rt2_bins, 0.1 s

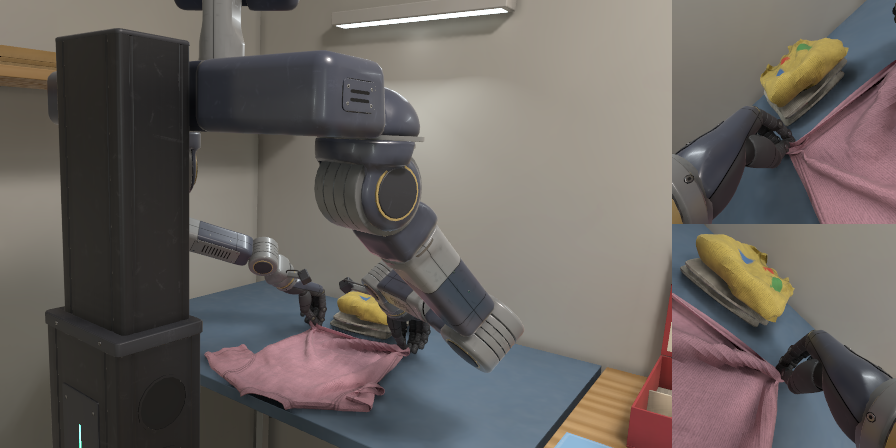R 567 17 23, 16 2 -99, 98 14 16, 0, tips 12 51 120, 20 51 124, 4 58 127, -13 50 121, -27 52 109. L 554 266 24, 17 -2 -98, -98 9 -17, 0, tips 18 -54 118, 27 -55 125, 4 -49 122, -12 -52 122, -27 -53 110. Base. Camera -482 -603 484, 78 61 -16, 62 -78 4

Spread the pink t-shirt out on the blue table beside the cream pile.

0 128 128 128 128 128 128 234 128 124 129 128 131 128 128 130 128 128 128 127 129 131 128 128 128 128 128 128 128 235 127 132 129 129 124 129 128 127 128 128 127 127 129 130 128 128 128 128
